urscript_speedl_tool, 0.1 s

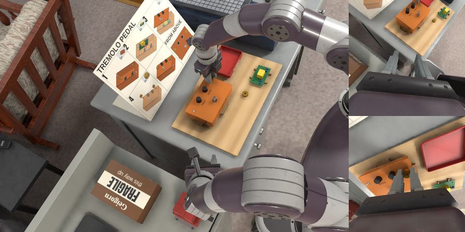R -59 981 632, -1 100 0, 65 0 76, 20. L -86 901 285, -1 73 68, 100 1 0, 44. Base. Camera 1827, -18 88 44, 98 19 0

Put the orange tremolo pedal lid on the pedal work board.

speedl(in_tool([-0.011, 0.026, -0.109, -0.01, 0.01, 0.39]), a=5) # right
rq_move(255) # right
speedl(in_tool([0.160, 0.023, 0.148, -0.11, -0.01, 0.12]), a=5) # left
rq_move(136) # left
set_base([0.000, 0.000, 0.00])
